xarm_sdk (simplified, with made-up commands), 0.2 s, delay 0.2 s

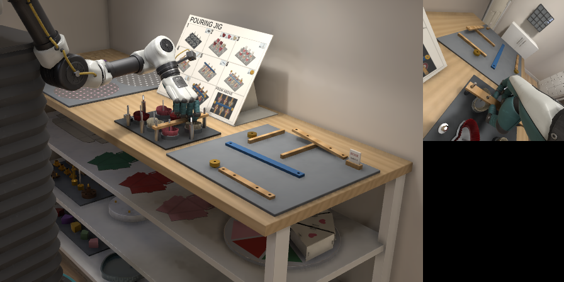R 447 -356 840, 0 -2 -100, -19 -98 2, 6, tips 18 32 106, 18 61 108, 6 45 63, -10 43 56, -22 42 51. Base. Camera -762 -1435 1447, 72 58 -38, 64 -77 1
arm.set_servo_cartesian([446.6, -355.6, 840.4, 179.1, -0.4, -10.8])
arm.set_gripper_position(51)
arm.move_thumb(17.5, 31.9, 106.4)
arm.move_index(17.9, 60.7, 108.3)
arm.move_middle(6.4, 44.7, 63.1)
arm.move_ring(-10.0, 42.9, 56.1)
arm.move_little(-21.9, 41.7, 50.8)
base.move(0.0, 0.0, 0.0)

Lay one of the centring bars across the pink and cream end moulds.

arm.set_servo_cartesian([446.4, -355.5, 840.7, 179.1, -0.4, -10.8])
arm.set_gripper_position(150)
arm.move_thumb(17.6, 22.7, 106.4)
arm.move_index(16.9, 70.2, 107.4)
arm.move_middle(6.5, 43.7, 67.1)
arm.move_ring(-9.9, 40.9, 58.2)
arm.move_little(-21.9, 40.7, 51.8)
base.move(0.1, 0.1, 0.0)
